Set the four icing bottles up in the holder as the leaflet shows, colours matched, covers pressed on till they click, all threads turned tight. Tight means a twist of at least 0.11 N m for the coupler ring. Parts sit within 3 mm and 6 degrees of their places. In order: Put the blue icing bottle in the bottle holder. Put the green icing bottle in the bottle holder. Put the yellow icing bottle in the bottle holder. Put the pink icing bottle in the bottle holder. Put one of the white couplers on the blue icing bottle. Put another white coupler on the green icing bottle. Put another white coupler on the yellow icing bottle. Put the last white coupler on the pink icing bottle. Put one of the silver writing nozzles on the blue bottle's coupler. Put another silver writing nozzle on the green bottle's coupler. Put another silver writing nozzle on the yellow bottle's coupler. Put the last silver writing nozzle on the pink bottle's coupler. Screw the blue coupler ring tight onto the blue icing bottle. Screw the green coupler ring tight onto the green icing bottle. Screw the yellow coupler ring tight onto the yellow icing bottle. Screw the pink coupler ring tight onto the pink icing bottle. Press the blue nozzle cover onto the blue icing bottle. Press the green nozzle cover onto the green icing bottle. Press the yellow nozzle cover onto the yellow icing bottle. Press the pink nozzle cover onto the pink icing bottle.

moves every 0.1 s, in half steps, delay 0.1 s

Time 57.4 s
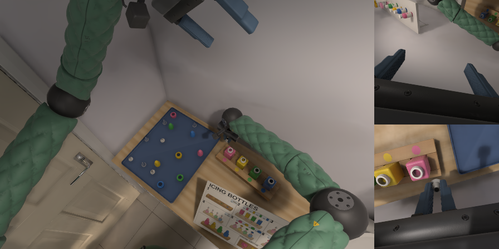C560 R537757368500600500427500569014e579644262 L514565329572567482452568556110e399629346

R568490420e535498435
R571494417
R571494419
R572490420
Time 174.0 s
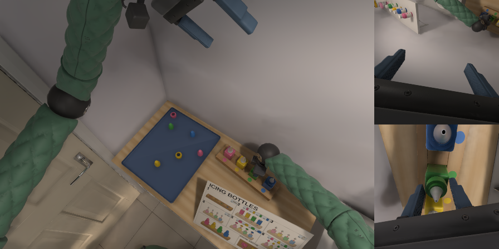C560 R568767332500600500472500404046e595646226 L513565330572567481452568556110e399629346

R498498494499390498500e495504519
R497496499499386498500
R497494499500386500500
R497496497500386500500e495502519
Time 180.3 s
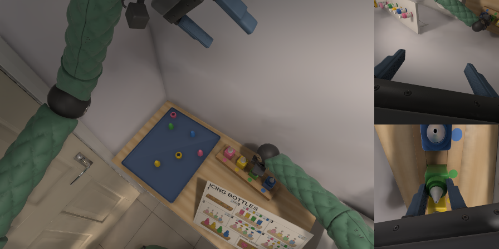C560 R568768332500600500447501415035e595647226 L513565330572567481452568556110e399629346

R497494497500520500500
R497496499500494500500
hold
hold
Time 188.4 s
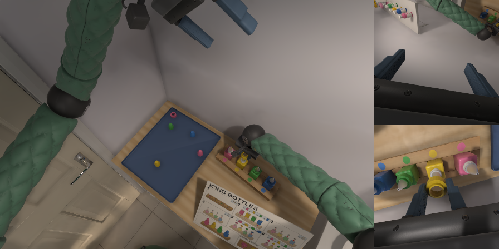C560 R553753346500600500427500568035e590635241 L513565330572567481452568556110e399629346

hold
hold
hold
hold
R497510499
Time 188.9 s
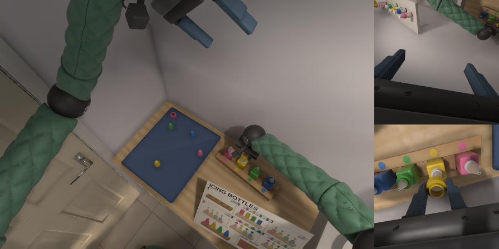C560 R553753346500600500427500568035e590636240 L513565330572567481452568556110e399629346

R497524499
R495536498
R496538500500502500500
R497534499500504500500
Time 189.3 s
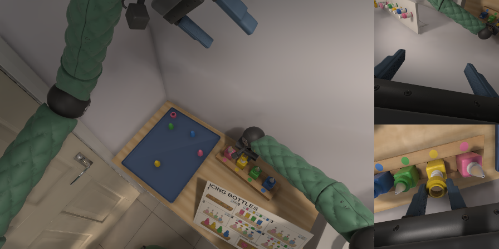C560 R553758346500600500427500568035e590638242 L513565330572567481452568556110e399629346

R499522498502508499500
R497514497502514499500
R496508495500520500500e489510526
R497506497500522500500
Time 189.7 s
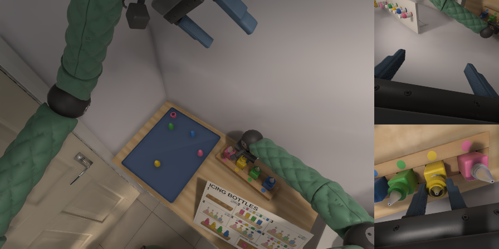C560 R553764346500600500433500574035e589641244 L513566330572567481452568556110e399629346

R497504499500520500500
R497506499500518500500
R497504499500516500500
hold
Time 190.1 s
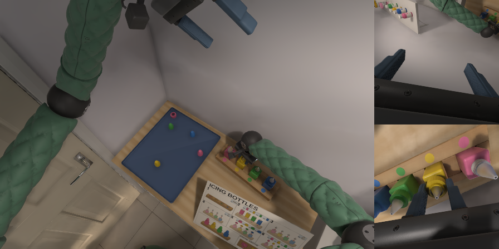C560 R553766346500600500443500582035e588641245 L513565330572567481452568556110e399629346

hold
hold
R499498498500524500500
R499498498500550500500
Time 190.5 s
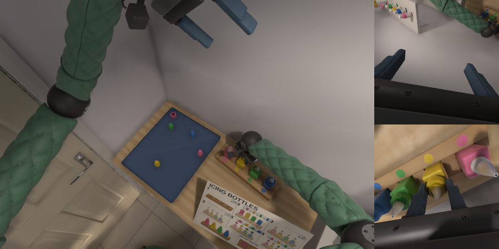C560 R553766346500600500446500584035e588641245 L513565329572567481452568556110e399629346

R499498498500580500500
R499498496500602500500e492512518
R499498496500614500500
R499498498500612500500
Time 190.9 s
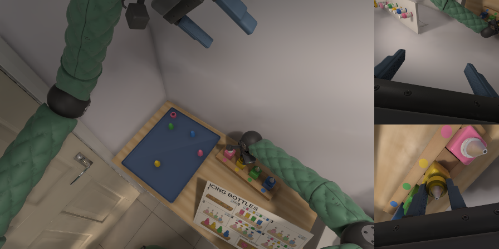C560 R553766346500600500495500600035e589642245 L513566330572567481452568556110e399629346

R499498498500614500500e491510516
R497498497499614498500
R497500497501614497500
R497500497502614499500e494512513
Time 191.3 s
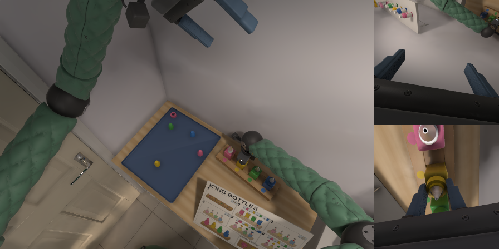C560 R553766346500600500569500572035e588642245 L514565330572567482452568556110e399628346

R497498499500614500500
R497498499500612500500
R497498497500616500500e493510516
R497498497500614500500
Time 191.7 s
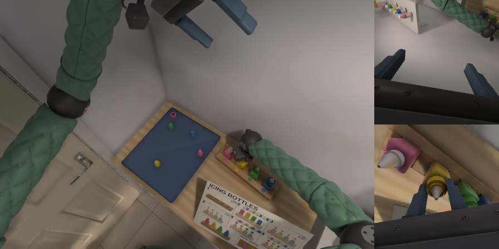C560 R553766346500600500600500499035e589643244 L513565330572567481452568556110e399629346

R497498497500614500500
R497498497500614500500e492514514
R497498497500612500500
R497498497500614500500e491510521
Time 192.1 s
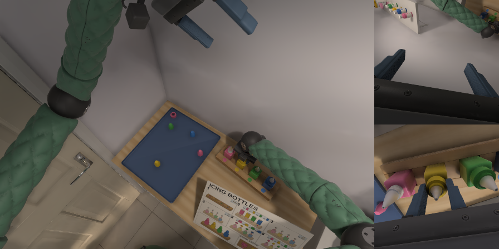C560 R553767346500600500560500420035e589643244 L514565330572567481452568556110e399628346

R497498497500614500500
R497498499500610500500
R497498499500596500500e492512514
R497498497500574500500
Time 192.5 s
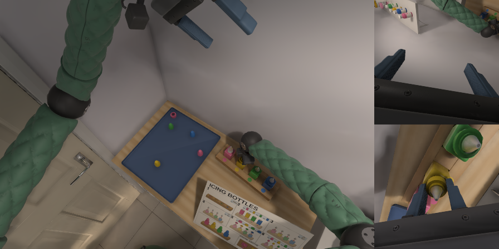C560 R553767346500600500493500400035e589644244 L513565330572567481452568556110e399629346

R495498498500554500500
R495498498500538500511
R497498499500520500500
hold
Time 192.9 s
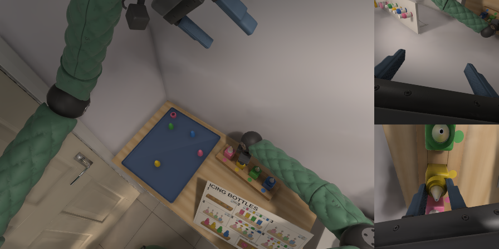C560 R553767346500600500452500412035e589644243 L513566330572567481452568556110e399629346

hold
R497494497500496500500
R497494497500476500500e493504516
R497496497500452500500
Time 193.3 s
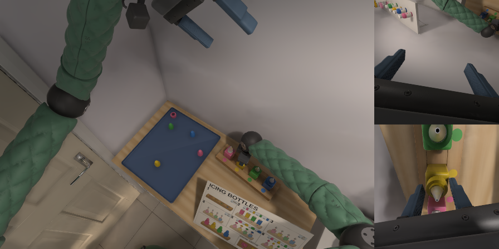C560 R553767346500600500450500413046e589644243 L513566330572567481452568556110e399629346

R497496499500420500500e491502521
R497494499500398500500
R497496499500388500500
R497498497500386500500e492510518
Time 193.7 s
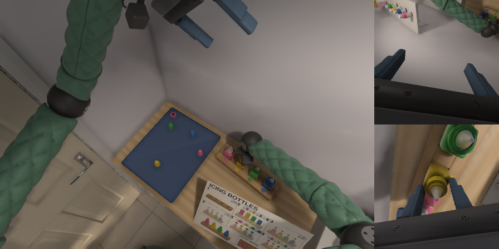C560 R553767346500600500500500400046e589643244 L513565330572567481452568556110e399629346

R497496499500384500500
R497494499500384500500
R499496496500384500500e491506516
R499498496502384499500
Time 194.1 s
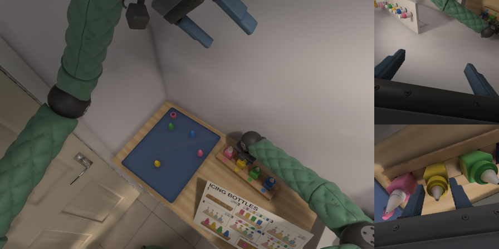C560 R553767346500600500573500432046e589643244 L513565330572567481452568556110e399629346

R497496499502386499500
R497498497500384500500e492510518
R497494499500384500500
R497494499500384500500
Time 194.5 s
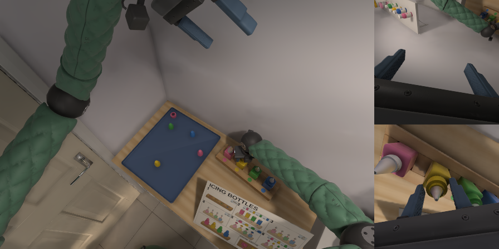C560 R553767346500600500598500518046e589643244 L513566329572567481452568556110e399629346

R499496496499384498500e492506518
R497498497500386500500
R497496499500384500500e491504521
R497494499500384500500
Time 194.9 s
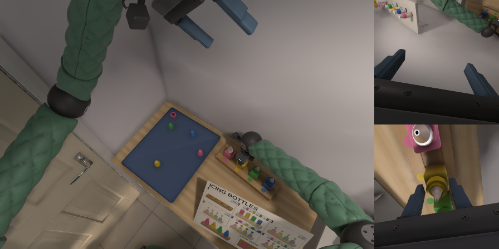C560 R553767346500600500552500585046e589642245 L513566330572567481452568556110e399629346

R497494499500386500500
R499498496500390500500e492512518
R499498498500404500500
R497496499500422500500
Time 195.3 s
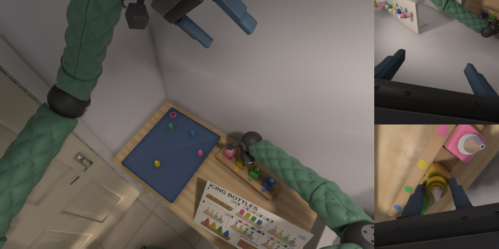C560 R553767346500600500484500599046e589642245 L513565330572567481452568556110e399629346

R497496497499448498500
R497496497499466498478
R497496497500482500500
R497496499500492500500
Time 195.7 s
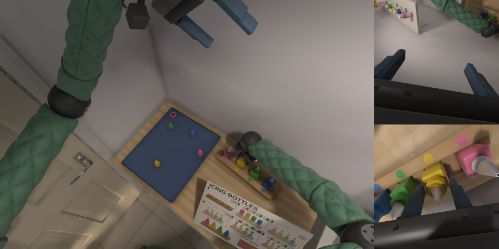C560 R553767346500600500445500583045e588642245 L513565330572567481452568556110e399629346

hold
hold
hold
hold
hold
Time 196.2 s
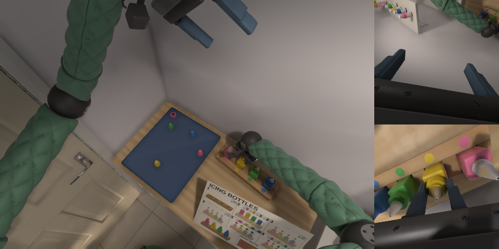C560 R553767346500600500442500581035e588642245 L513565330572567481452568556110e399629346

R497496497502524499500
R497496497502550499500
R497496499500580500500
R497496499500602500500e491510521
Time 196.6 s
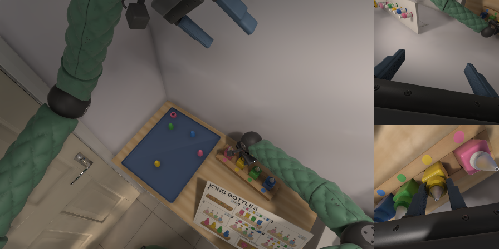C560 R553767346500600500472500596035e589643244 L513565330572567481452568556110e399629346

R497496499500610500500
R497498499502614499500
R497498497502618499500e493512516
R497498497502616499500
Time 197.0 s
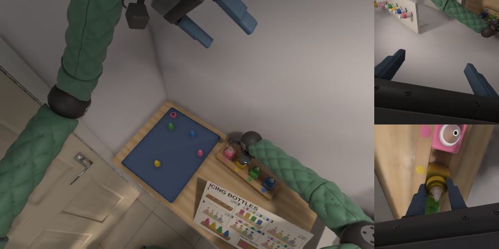C560 R553767346500600500541500591035e589643244 L513565330572567481452568556110e399629346

R497496499500614500500
R497498499500614500500e491512516
R497498499500616500500
R497498497502616499500e492508518
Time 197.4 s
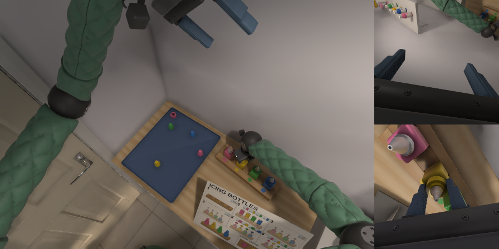C560 R553767346500600500595500531035e589643244 L514565330572567481452568556110e399629346

R497498497502614499500
R497496497500618500500
R497498499500616500500e492512514
R497498499500614500500
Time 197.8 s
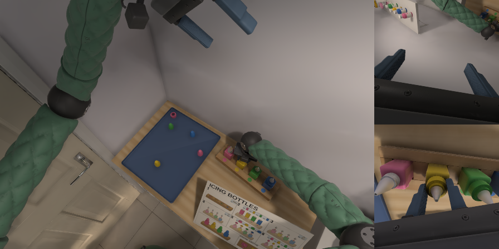C560 R553767346500600500587500451035e589644244 L513565330572567481452568556110e399629345

R497498499500616500500e491508521
R497498497500616500500
R497496497500616500500
R497498499500612500500e494510511
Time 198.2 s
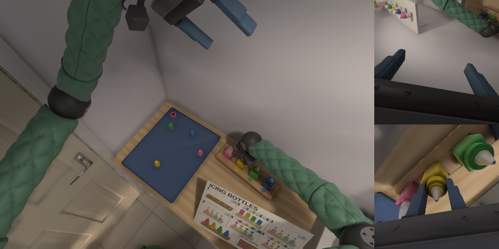C560 R553767346500600500524500403035e589644244 L513566330572567481452568556110e399630346

R497498499500598500500
R497496497500578500500
R497496497502554499500e494510513
R497496497500536500511
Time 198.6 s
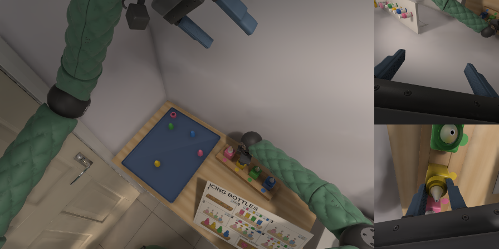C560 R553767346500600500460500408035e589645244 L513566330572567481452568556110e399629346

R497496499500518500500
R497496499500508500500
hold
R497496497500496500500
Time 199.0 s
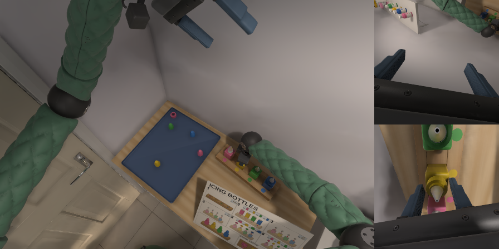C560 R553767346500600500450500414046e589645243 L513565330572567481452568556110e399629346

R497496497500476500500
R497496499500452500500
R497496499500420500500e491506521
R497496499500398500500
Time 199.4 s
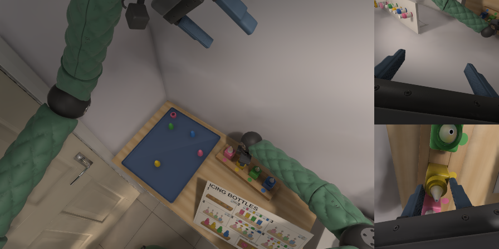C560 R553767346500600500471500404046e589645243 L513565330572567481452568556110e399629346

R497496499500388500500
R499496496500386500500e491506521
R497496497500384500500
R497496499502386499500
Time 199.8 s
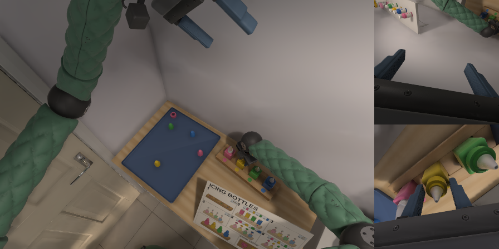C560 R553767346500600500549500413046e589644244 L513565330572567481452568556110e399629346

R499496496502384499500e492508518
R499496496500384500500
R497494499500382500500
R497496499500384500500e491510521
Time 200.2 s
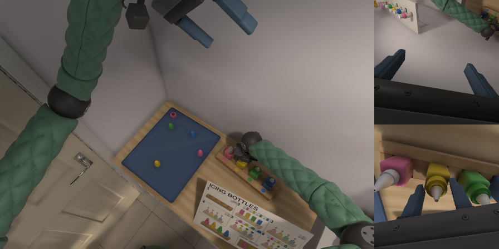C560 R553767346500600500597500477046e589643244 L513565329572567481452568556110e399629346

R497496499502382499500
R497496499502386499500
R499496496499388498500e491508521
R497496497499384498500
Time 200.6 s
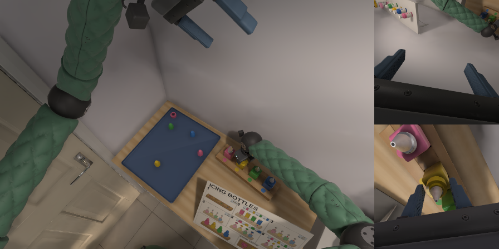C560 R553768346500600500576500565046e589643244 L513565330572567481452568556110e399629345

R496496500500384500500
R499498496500386500500e491508516
R497496497500386500500
R497496499500388500500
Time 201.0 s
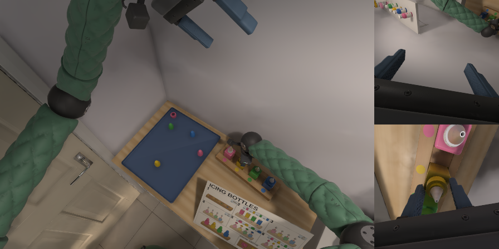C560 R553767346500600500514500599046e589643244 L514565330572567481452568556110e399629346

R497500497500402500500
R499496498500426500500e492504518
R499496496499448498500
R497494499499466498478
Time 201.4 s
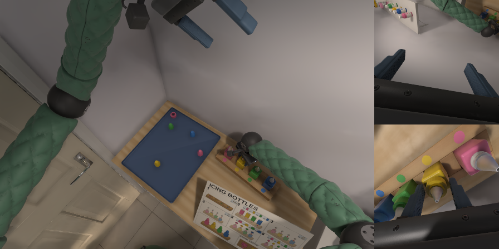C560 R553768346500600500452500588046e589643245 L513566330572567481452568556110e399629346

R497494499500482500500
R497496497500492500500
hold
hold
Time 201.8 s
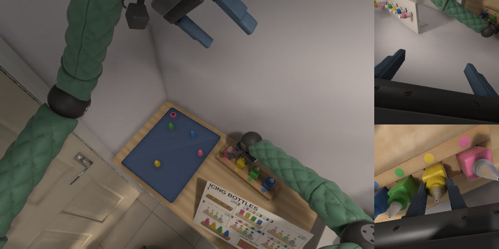C560 R553767346500600500442500581035e588642245 L513565330572567481452568556110e399629346

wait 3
R497498499500524500500
R497498499500550500500
R497498497500580500500
R497498497500600500500e492508518
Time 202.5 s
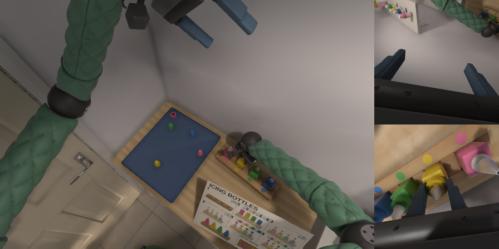C560 R553767346500600500456500590035e589643245 L513565329572567481452568556110e399629346

R497498497500612500500
R497498499500612500500 L495496498
R497498499500612500500
R497498497500616500500e491512516
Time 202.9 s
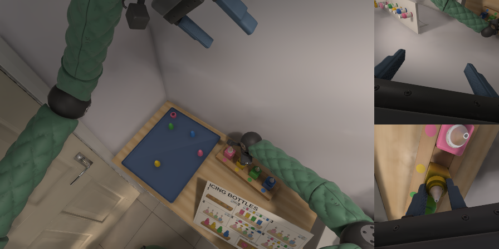C560 R553767346500600500529500596035e589643245 L513565330572567481452568556110e399629346

R497498497500614500500
R497498499501612502500e491508521
R497498497500614500500
R497498499500614500500
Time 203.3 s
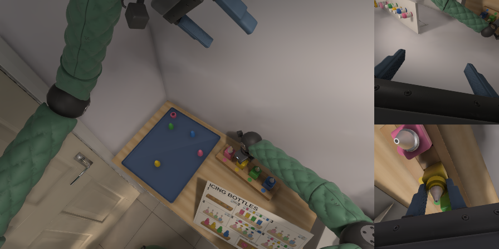C560 R553768346500600500590500544035e589643245 L513566330572567482452568556110e399629346

R497498499500612500500
R497498499500614500500e492510518
R497498499502612499500
R497498499500612500500
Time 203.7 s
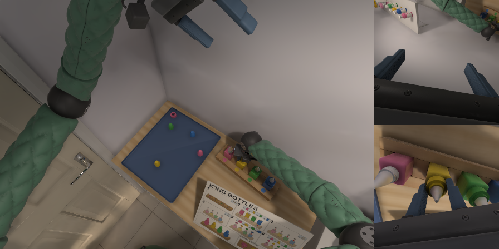C560 R553768346500600500594500465035e589644244 L513565330572567481452568556110e399629346

R497498499500612500500e494510511
R497498499502612499500
R497498499502598499500
R497496497500582500500e493512516
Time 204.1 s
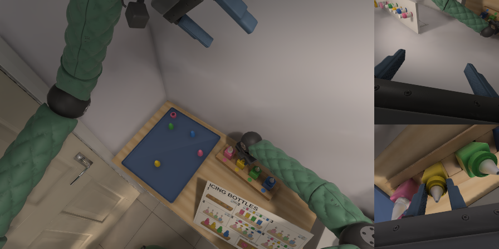C560 R553768346500600500540500408035e589644244 L513565330572567481452568556110e399629346

R497496497500562500500
R497496499500546500500
R497496499500532500500
R497496499500524500500
